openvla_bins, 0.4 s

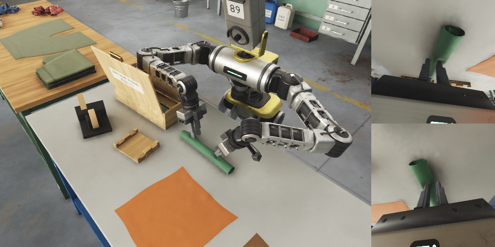R 41 39 1082, 17 86 48, 75 -43 50, 16. L 130 105 1004, -33 40 85, -75 43 -50, 16. Base. Camera 780, 0 -76 -66

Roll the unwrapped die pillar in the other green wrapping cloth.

120 132 123 128 128 128 37 120 132 123 128 128 128 38 128 128 128
